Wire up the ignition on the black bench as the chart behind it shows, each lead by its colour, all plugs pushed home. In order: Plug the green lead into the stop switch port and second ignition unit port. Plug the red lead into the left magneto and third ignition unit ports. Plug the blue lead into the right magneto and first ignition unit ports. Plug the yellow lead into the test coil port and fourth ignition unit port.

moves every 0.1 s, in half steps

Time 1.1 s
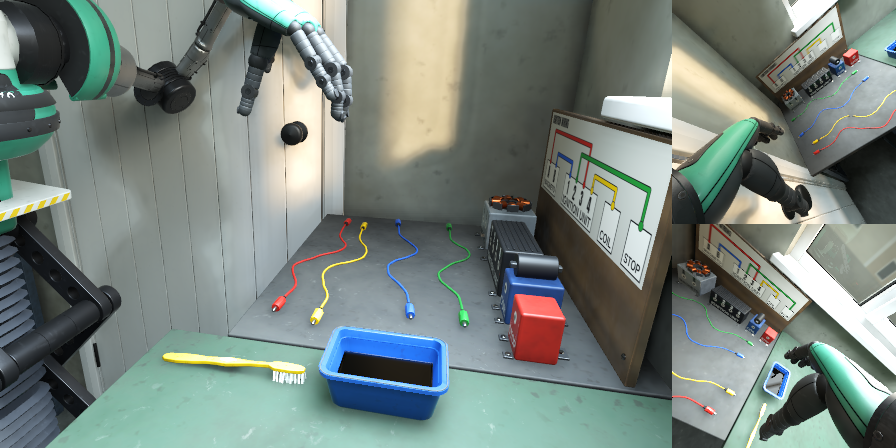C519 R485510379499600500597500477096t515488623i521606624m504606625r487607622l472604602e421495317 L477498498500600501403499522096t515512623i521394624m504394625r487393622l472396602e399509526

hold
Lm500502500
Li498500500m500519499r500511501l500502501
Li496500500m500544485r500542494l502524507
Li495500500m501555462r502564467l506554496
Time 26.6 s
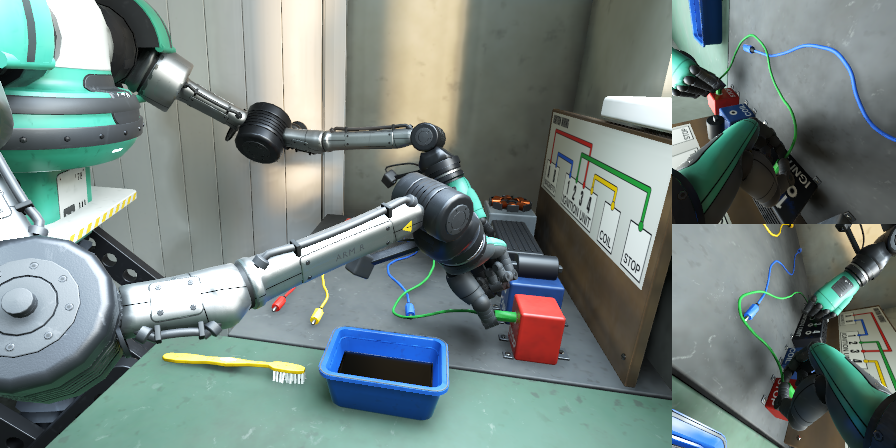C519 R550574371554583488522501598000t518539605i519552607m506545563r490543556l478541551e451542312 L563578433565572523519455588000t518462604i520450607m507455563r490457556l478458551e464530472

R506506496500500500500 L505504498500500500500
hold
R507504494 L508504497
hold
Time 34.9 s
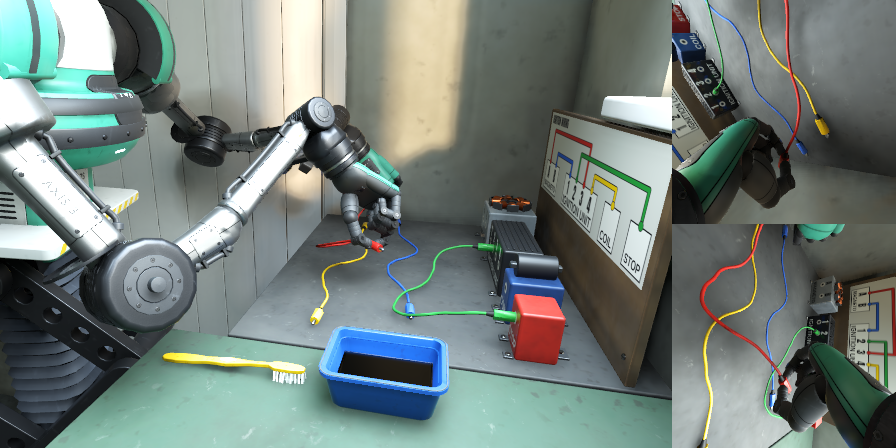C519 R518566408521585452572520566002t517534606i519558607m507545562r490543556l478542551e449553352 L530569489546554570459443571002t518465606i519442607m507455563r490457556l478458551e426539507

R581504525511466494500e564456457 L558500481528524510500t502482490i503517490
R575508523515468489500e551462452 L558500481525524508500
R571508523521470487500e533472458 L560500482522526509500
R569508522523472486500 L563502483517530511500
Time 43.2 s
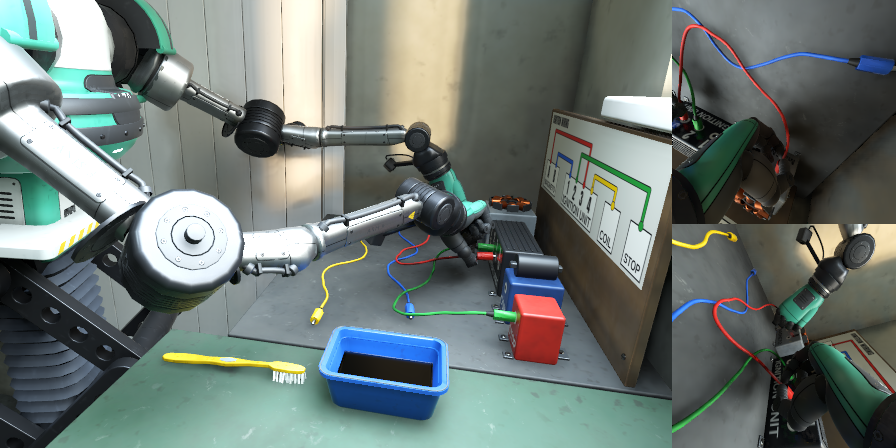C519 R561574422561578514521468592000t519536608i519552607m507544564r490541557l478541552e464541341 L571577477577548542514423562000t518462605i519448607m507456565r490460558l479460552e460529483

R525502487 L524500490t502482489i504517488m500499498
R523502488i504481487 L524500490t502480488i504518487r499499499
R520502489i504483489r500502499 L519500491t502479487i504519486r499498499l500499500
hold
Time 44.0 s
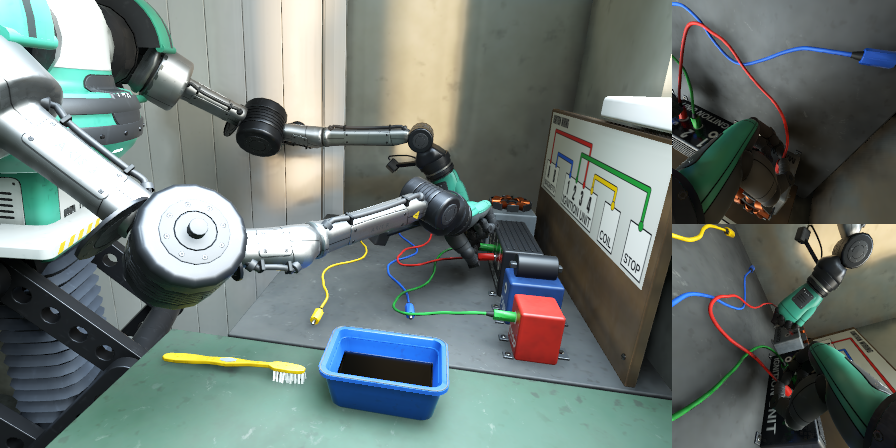C519 R563573421561578513522468592000t523537607i520548603m507545564r490543557l478542551e465540341 L573577477577547542514423562000t518462604i520448606m507455564r490458557l478459552e461528482

R509502495t495492498i497519504m500497508r500496507l501498506 L505500498500500500500t499510502i498486501m499501507r500502508l501502507
R502502501t495489500i497519505m499499509r500498508 L505500498t499511503i498484502m499500506r500501505
R502500501t494489501i497517504 L501500498t498513504i497486502m500500506l500501505
R499500502t495491502i499507501m500501504l500500502 L498494495i499495500m500500504r500500502l500501502
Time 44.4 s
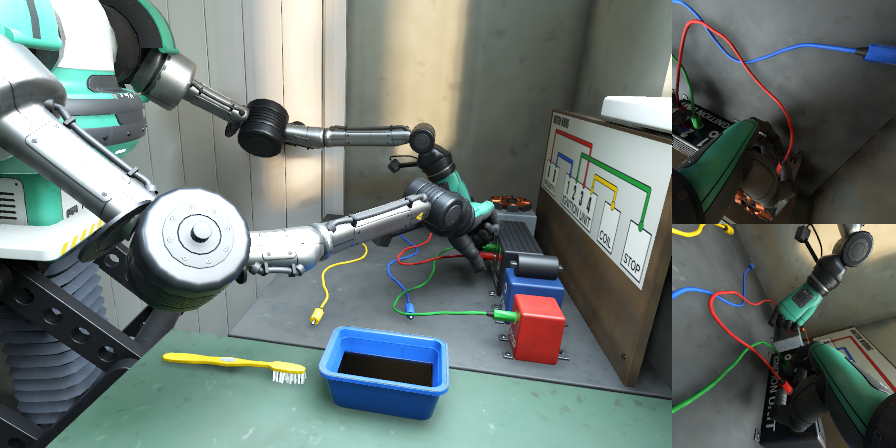C519 R564573421561578513522468592014t518527606i517568607m506543573r490540565l479540557e465540341 L574577476578547542514423562014t517473607i517431608m506457573r490459563l479460558e461528483

Rt498497501i500501501l500500502 L490488492t499504500
R496496500t500500501i500499500m500500501r500500501 L483478484498498499500t500500499i500502500r500500502l500500501
R494490498l500500502 L477470482496494498500t500498499r500500502
R493484495t500501500 L472464484488488497500
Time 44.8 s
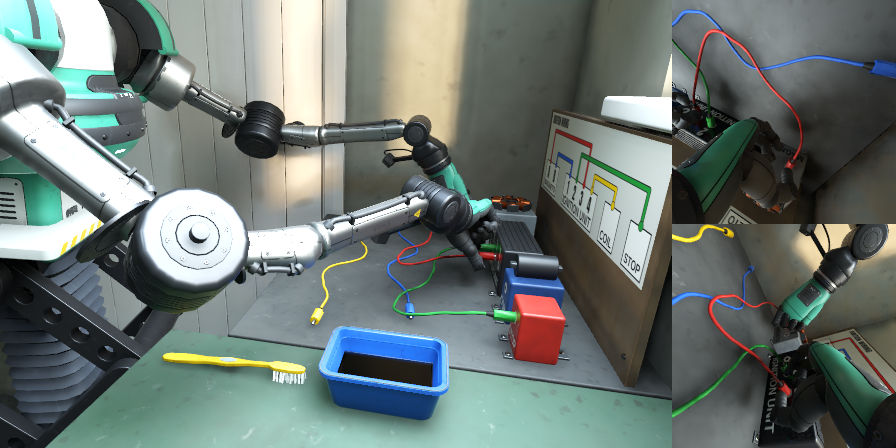C519 R562572421561578514521468592015t517526607i517568608m506543574r490540566l478540559e464540340 L570572473577548543512424564015t517475607i517432608m506457574r490459566l478461560e459529485

R490478494500502500500l500499501 L468460493482482497500
R483474495499504502500 L465458500476478494500
R476470496501508503500 L465462507475474492500
R468470498500512504500 L466474508476472490500
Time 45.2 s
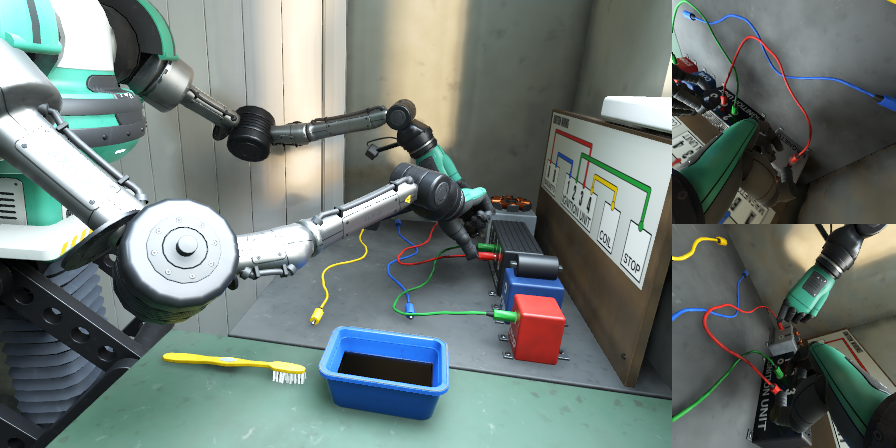C519 R559568420560579512524468591015t517526607i517568607m506543574r490540566l478539559e463542338 L563565473572551546499434575014t517474607i517433608m506457574r490460566l478461560e453532491

R463472495500518506500 L470484505476472490500
R459480494501522509500 L474494504477472488500
R458486491501526509500 L477498503475472487500
R460492487499526508500e476520501 L476500505477470488500
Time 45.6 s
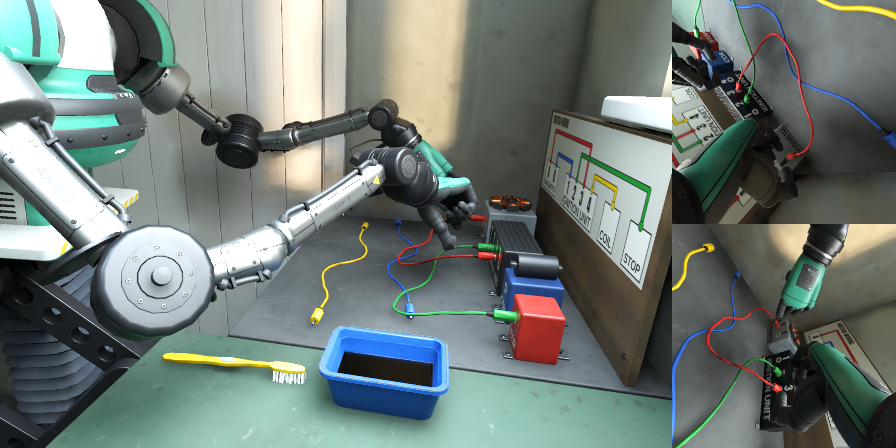C519 R550563418556583503541469586015t517526607i517568607m506543574r490540566l478539559e457547338 L557563474566555551476451584014t517474607i517433608m506457574r490460566l478461560e446537495

R463494484499526508500e483512493 L475500503477470488500
R467498482498526510500e484512497 L475502503477472488500
R467498482500526511500e480516507 L477502503478472486500
R467500482500526511500e479516509 L476502505479470487500
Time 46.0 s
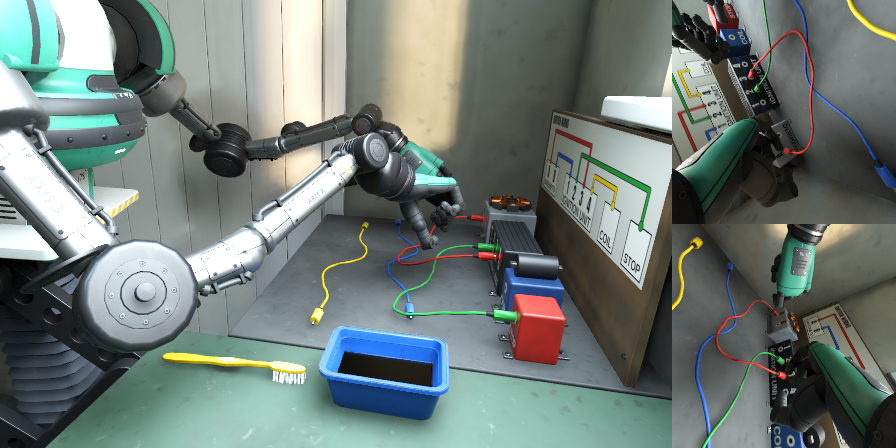C519 R543563414550586494558472577015t517526607i517568607m506543574r490540566l478539559e453550337 L552564475560558555455468583014t517474607i517433608m506457574r490460566l478461560e439542495

R468500482499526508500e488510503 L476502505481468488500
R468504482498526510500e497502497 L477506503482466490500
R468504482498526510500e496502500 L478508501484466491500
R468506482497526512500e492506508 L477508503486464492500
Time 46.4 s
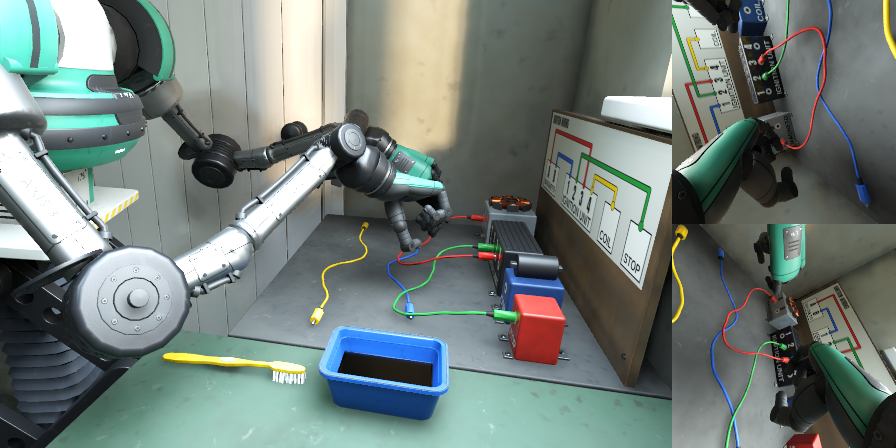C519 R536564410542590485573477565015t517526607i517568607m506543574r490540566l478539559e451552337 L547565476551561561434482573014t517474607i517433608m506457574r490460566l478461560e433548493

R468508484495526511500e498502506 L475508503486464492500
R468508484495526511500e506496500 L475508503486464492500
R470508483495526511500e506496502 L477510503488464493500
R473512482497526512500e507496503 L480512502488462493500
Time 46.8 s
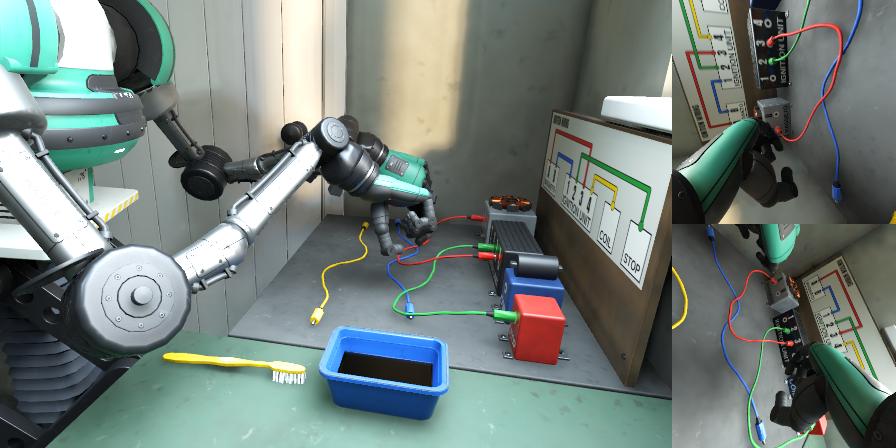C519 R529566407531592476585485551015t517526607i517568607m506543574r490540566l478539559e451552338 L541567477538565566417492555014t517474607i517433608m506457574r490460566l478461560e429553486

R474516485497526512500e510494502 L480514502487462495500
R478520486496524514500e508496508 L482518501486464496500
R481522488496524514500 L484522502487464499500
R484522491497520512500 L488526502489466500500
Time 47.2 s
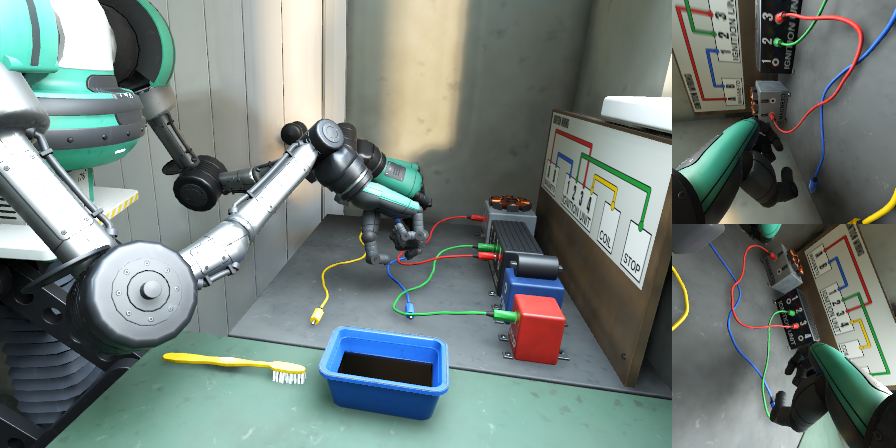C519 R524571404517594471593494536015t517526607i517568607m506543574r490540566l478539559e451552339 L537571477522571567405499532014t517474607i517433608m506457574r490460566l478461560e427557478

R488520493496516509500 L490524502489468500500
R493516495498512506500 L493518501491476501500
R494510498498508504500 L496512500495484502500
hold
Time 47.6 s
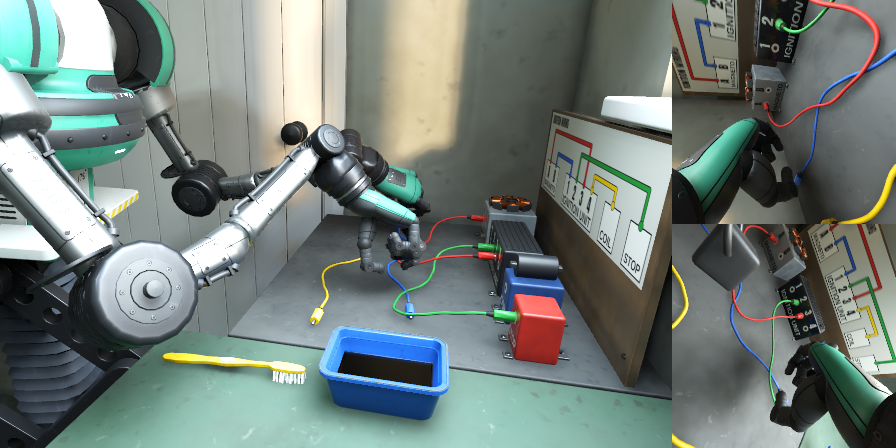C519 R522574403511594468596498528015t517526607i517568607m506543574r490540566l478539559e451552342 L536575477512574566402500518014t517474607i517433608m506457574r490460566l478461560e429558473

hold
hold
B501504502
B504516507
B507528512
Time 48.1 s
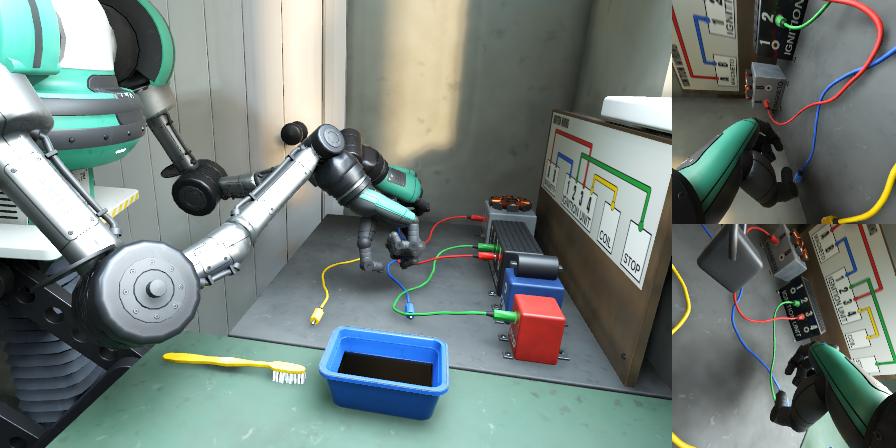C519 R523574405512594469596498529015t517526607i517568607m506543574r490540566l478539559e452552345 L535574480511574567401500517014t517474607i517433608m506457574r490460566l478461560e429558475

B508533513
B506525510
hold
hold
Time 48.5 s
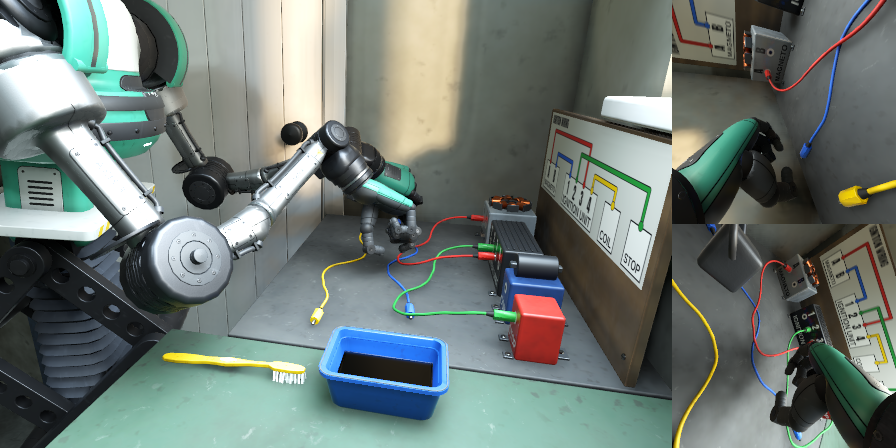C519 R524574422512594467595499532015t517526607i517568607m506543574r490540566l478539559e455552356 L535576497509575566401500514014t517474607i517433608m506457574r490460566l478461560e428558486

hold
hold
hold
hold
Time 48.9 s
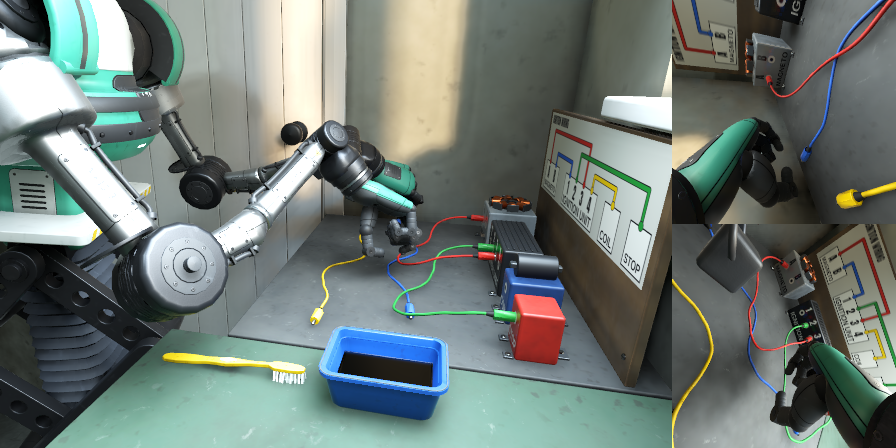C519 R524574419512594469595498532015t517526607i517568607m506543574r490540566l478539559e455552356 L535575494509574566401500514014t517474607i517433608m506457574r490460566l478461560e428558486

hold
hold
hold
hold
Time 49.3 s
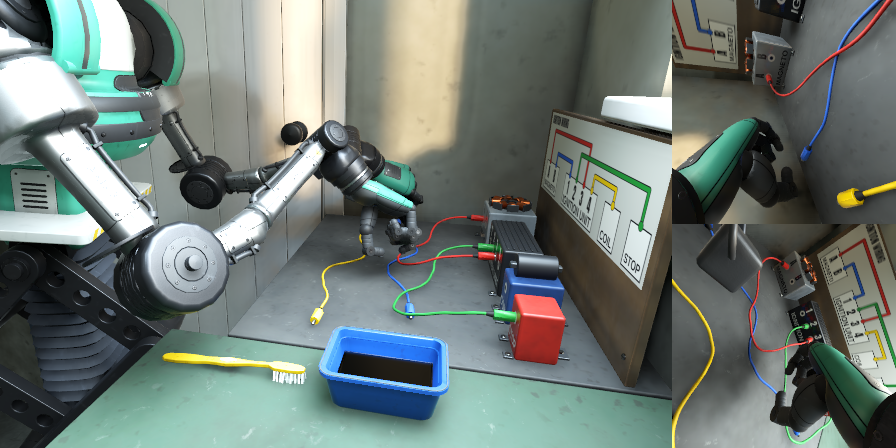C519 R524574419512594469595498532015t517526607i517568607m506543574r490540566l478539559e455552356 L535575494509574566401500514014t517474607i517433608m506457574r490460566l478461560e428558486

R503484503498494504500t500501500i500499500
R507468503495486507500t501505499i501495500
R514452502494478510500e536474498
R522448500493472512500t500504500e553458488
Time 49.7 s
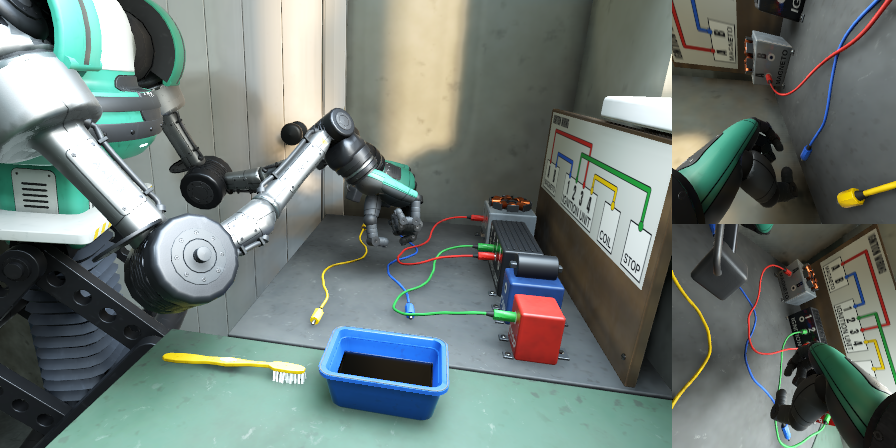C519 R525570420512594467593502538011t517529606i518565608m506543574r490540566l478539559e459550356 L535575494509574566401500514014t517474607i517433608m506457574r490460566l478461560e428558486

R532460501492468510500t500503499i500496498m500500499r500500499l501500499e554452479
R540478504491466507500t500498500i500499500m501500500r499500500l501500500e541458485
R544494503491464505500t500499500i500498500m500501500r500500499
R546498504492464503500t500505498i501493498m500500498r500500498l500501499
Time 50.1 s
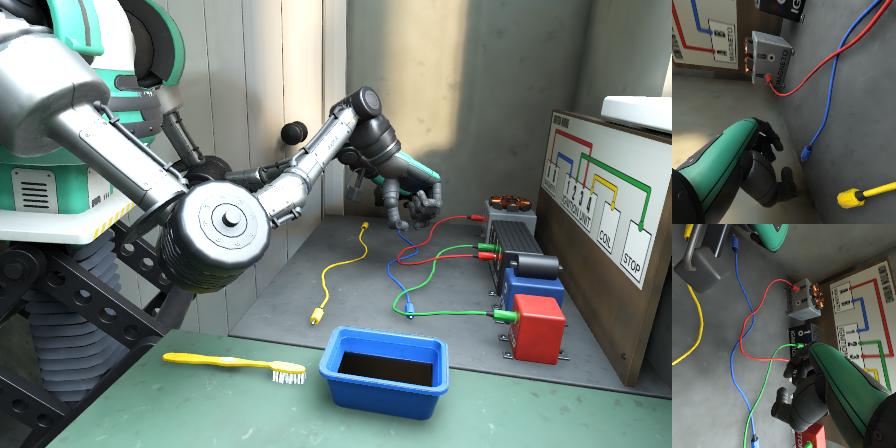C519 R533563420515592464579511560008t518530606i518562607m507544574r490540566l479539559e468541353 L535575494509574566401500514014t517474607i517433608m506457574r490460566l478461560e428558486

R547502502494464500500t500501500i500499500m499500500r501500500l500500501
R544502503497466497500t500500501i500502501r500500501l500500501
R543504501504468491500
R541504500511470485500t500499501m500500501
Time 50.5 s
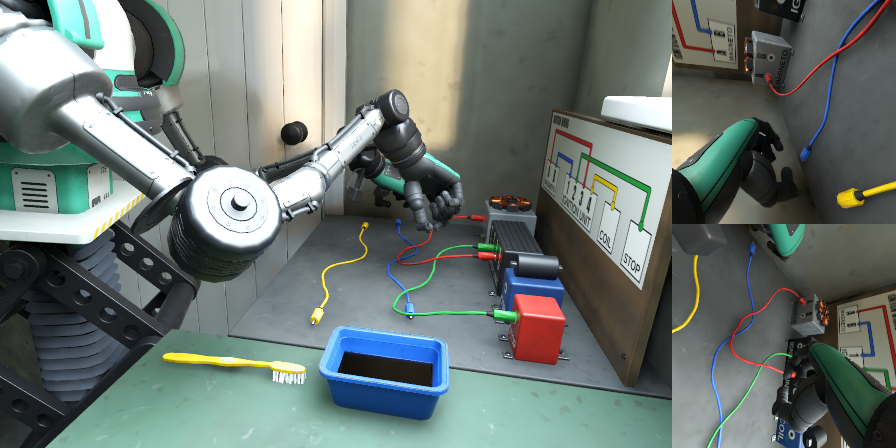C519 R542563421524590465565512575005t517532606i518561607m506544574r490540566l479539560e470538352 L535575494509574566401500514014t517474607i517433608m506457574r490460566l478461560e428558486

R538506498514472482500
R537506500515472480500
R537508500517472481500
R536510498519472480500
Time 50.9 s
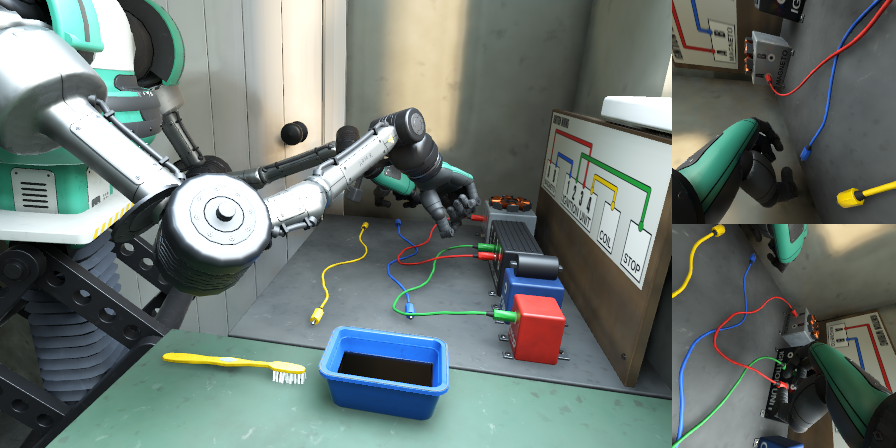C519 R552564421543588481547496588007t517532607i518562608m506543574r490540566l479539560e469539346 L535575494509574566401500514014t517474607i517433608m506457574r490460566l478461560e428558486

R529512497521474481500
R521512496523476481500
R517514496524478484500
R514516497523480486500
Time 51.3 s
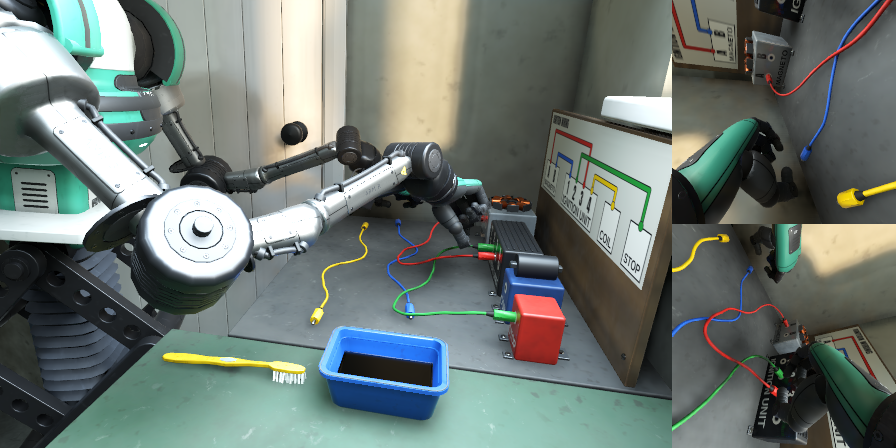C519 R557566421556583502529477593007t517532607i518562608m506543574r490540566l479539560e465540340 L535575494509574566401500514014t517474607i517433608m506457574r490460566l478461560e428558486

R513518501518484488500
R509522504512490492500
R508526506
R505526509
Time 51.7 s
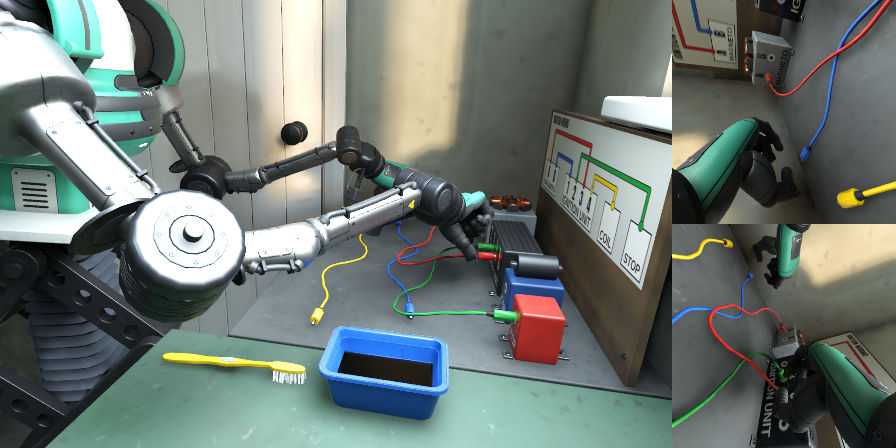C519 R560570422560579514521468592007t517531607i518562608m506543574r490540566l479539560e464541338 L535575494509574566401500514014t517474607i517433608m506457574r490460566l478461560e428558486

R503522508
R500518504
hold
R499502502
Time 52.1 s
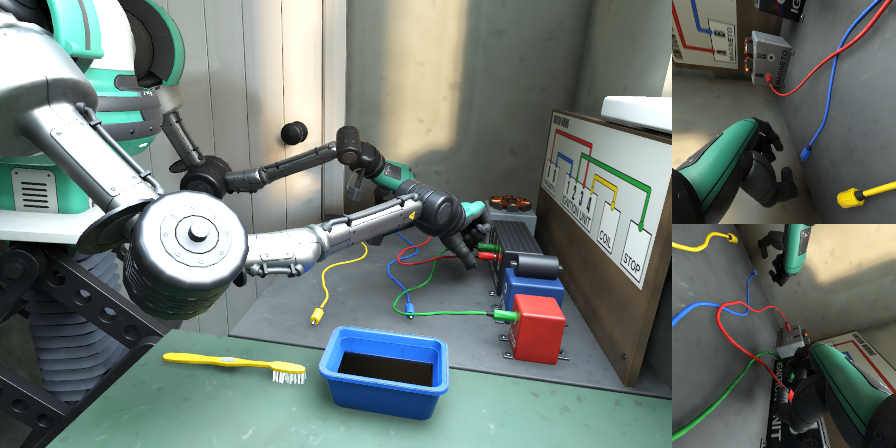C519 R560574423560579514521467592007t517531607i518562608m506543574r490540566l479539560e464541340 L535575494509574566401500514014t517474607i517433608m506457574r490460566l478461560e428558486

hold
hold
R500500500
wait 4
R499498497t500501500i500499500
R499498493t500505500i500495500
R499500491
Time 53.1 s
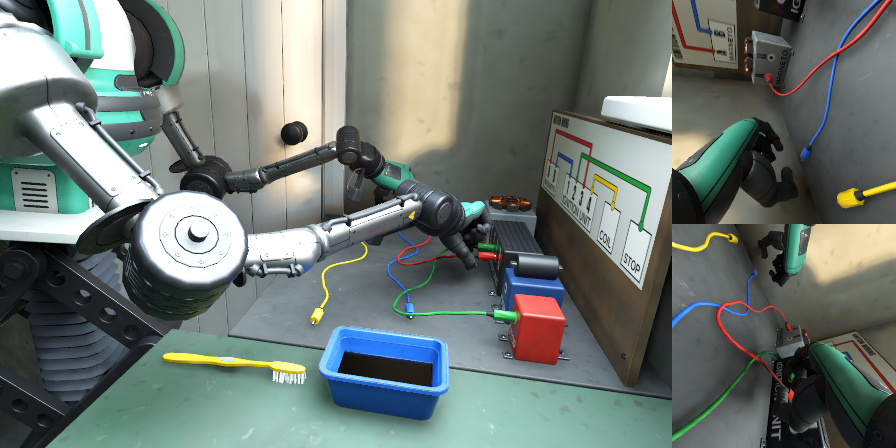C519 R560574423560579514521468592005t517533607i518561608m506543574r490540566l479539560e464541339 L535575494509574566401500514014t517474607i517433608m506457574r490460566l478461560e428558486

R499500493i500495500
Rt500502500i501495500
Ri501495500
Rt500501500i501495500
